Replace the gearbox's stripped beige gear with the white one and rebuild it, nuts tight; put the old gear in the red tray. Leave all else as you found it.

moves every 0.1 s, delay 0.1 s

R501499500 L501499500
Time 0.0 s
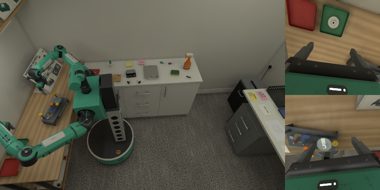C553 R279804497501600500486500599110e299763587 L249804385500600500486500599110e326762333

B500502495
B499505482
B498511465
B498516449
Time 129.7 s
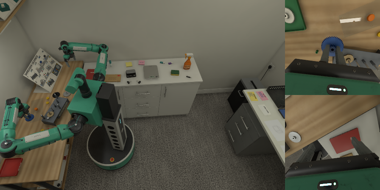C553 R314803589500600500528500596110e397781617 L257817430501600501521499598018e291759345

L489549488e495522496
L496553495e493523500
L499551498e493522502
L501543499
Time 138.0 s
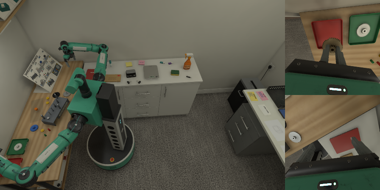C553 R314803589500600500528500596110e397781617 L241823344501600501521499598018e325779307

L497541494
L499529499
L500514500
L501504500
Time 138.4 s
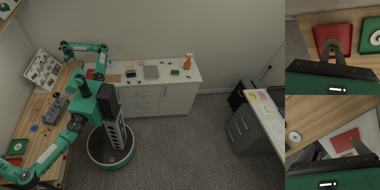C553 R314803588500600500528500596110e397781617 L239840340500600500521499598018e325784306

hold
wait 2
L501499501
L501499502
hold
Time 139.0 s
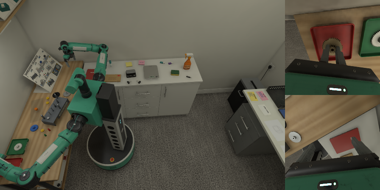C553 R314803588500600500528500596110e397781617 L239842340500600500521500598018e326784306

hold
hold
L500506500
L500514500e496500502
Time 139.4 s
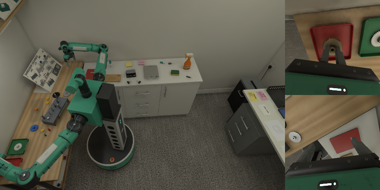C553 R314803589500600500528500596110e397781617 L239842340500600501521500598018e325784306

L501517500e496499502
L501514500
L501512500
L501510500
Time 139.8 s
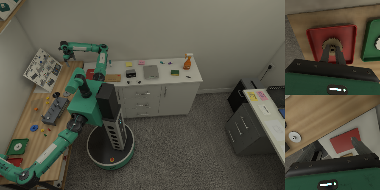C553 R314803588500600500528500596110e397781617 L238849340500600500521500598018e325784307

L501505500
hold
hold
L501501500500500500512
hold
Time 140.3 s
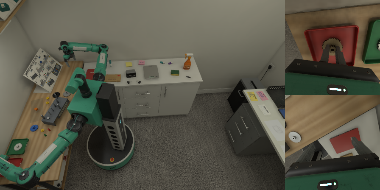C553 R314803589500600500528500596110e397781617 L238850340500600500521500598018e325785307

hold
hold
L501493501
L501484502
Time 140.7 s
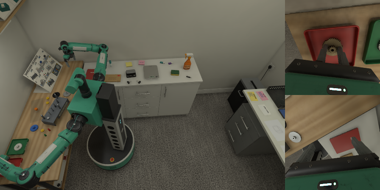C553 R314803589500600500528500596110e397781617 L238851340500600500521500598030e325785307

L500475510500500500504
L499471523
L498476535
L497486544
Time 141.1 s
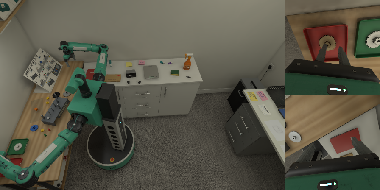C553 R314803588500600500528500596110e397781617 L238841347500600500521500598034e323783308

L496495548e476489516
L496499549e475489518
L496499547e475490519
L497499547
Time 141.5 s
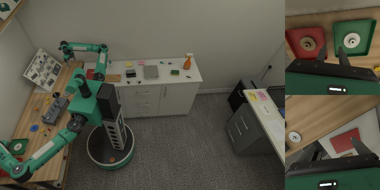C553 R314804589500600500528500596110e397781617 L236839367500600500521500598034e315779314

L498500540
L499502528
L499502515
L500501506
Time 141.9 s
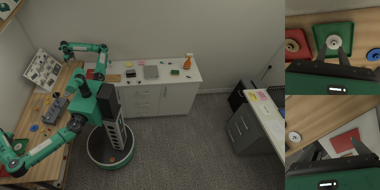C553 R314804589500600500528500596110e397781617 L235840381500600500521500598034e306777321

hold
hold
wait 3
L501500498
hold
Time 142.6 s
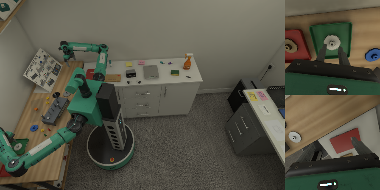C553 R314803589500600500528500596110e397781617 L235840382500600500521500598034e305777321

hold
hold
L502506500
L503514500
L503519500
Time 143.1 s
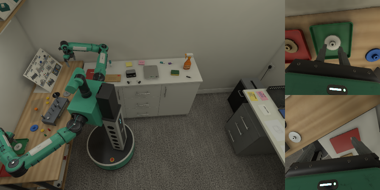C553 R314803589500600500528500596110e397781617 L235841382500600500521500598034e305777321

L502518499
L502514499e497503502
L501509500e498500502
L501505500
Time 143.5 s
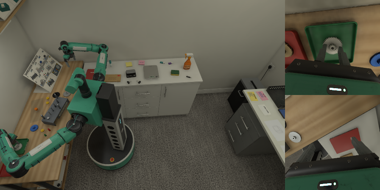C553 R314803589500600500528500596110e397781617 L236849382500600500521500598034e305780321

hold
hold
L501499500500500500466
hold
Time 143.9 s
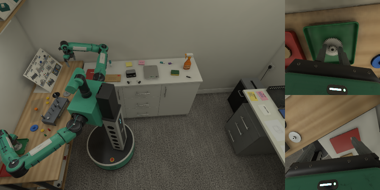C553 R314803589500600500528500596110e397782617 L236850382500600500521500598034e305780321

hold
hold
hold
hold
L501486500
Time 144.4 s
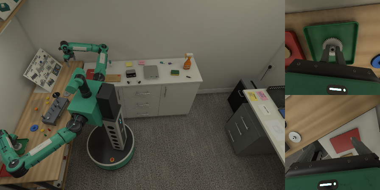C553 R314803589500600500528500596110e397782617 L236850382500600500521500598017e305780321

L501472500
L501457500
L503449502500498500500e503482501
L507445508500497500500
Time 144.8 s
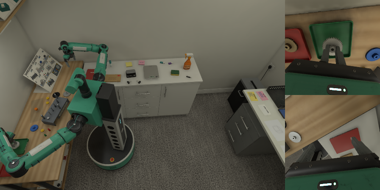C553 R314803589500600500528500596110e397782617 L236837382500600500520500598017e306777321

L512447514500497500500
L518455523500497500500
L524463532500497500500
L529475539500498500500e493483512
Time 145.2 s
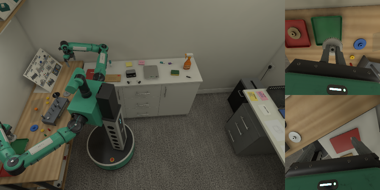C553 R314803589500600500528500596110e397781617 L242817389500600500516500599017e307770322

L532484542500498500500
L534492544500497499500
L534497545501497499500
L533500545501497500500e486488520
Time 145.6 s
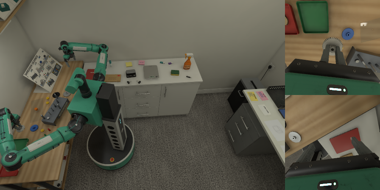C553 R314803589500600500528500596110e397781617 L255811407500600499512501599017e303764327

L534500545501497500500e485486524
L534499545500497500500e484485526
L534499546501497500500e483486529
L534499546501497499500e483485532
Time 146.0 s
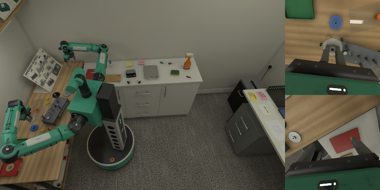C553 R314803589500600500528500596110e397781617 L269811426499600499508501600017e298758336

L534500545501497499500e484485534
L533499544501497500500
L532500542501497500500
L524507531
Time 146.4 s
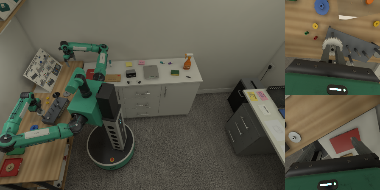C553 R314804589500600500528500596110e397781617 L283811445500600500503500600017e291751350

L514513518500499500500
L506511506501499500500
L502505501
L501502499
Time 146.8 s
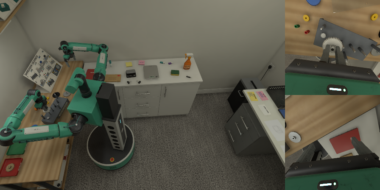C553 R314804589500600500528500596110e397781617 L288816452500600500501500600017e288750360

hold
hold
hold
L500506498
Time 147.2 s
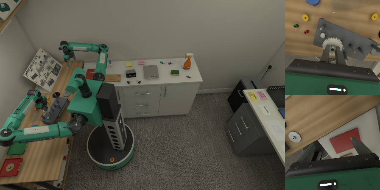C553 R314804589500600500528500596110e397781617 L288816452500600500501500600017e287751359

L500512498
L500514498
L501511499e498502503
L501506499
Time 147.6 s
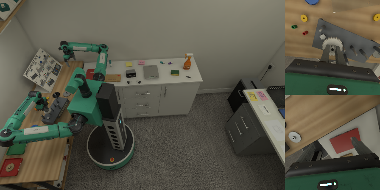C553 R314804589500600500528500596110e397781617 L288821452500600500501500600017e286753360

hold
hold
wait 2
L501509499
L501519499
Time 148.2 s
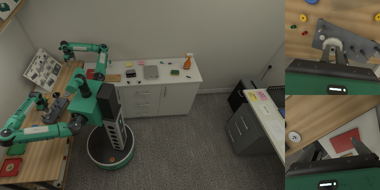C553 R314804589500600500528500596110e397781617 L288822452500600500501500600017e286752360

L500526499
L500525499
L500520499
L500514499
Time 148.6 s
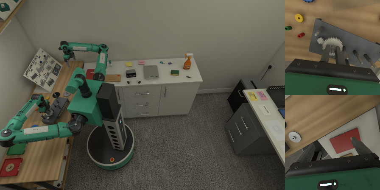C553 R314804589500600500528500596110e397781617 L288831452500600500501500600017e284757361

L500508499
hold
hold
L500501499500500500512
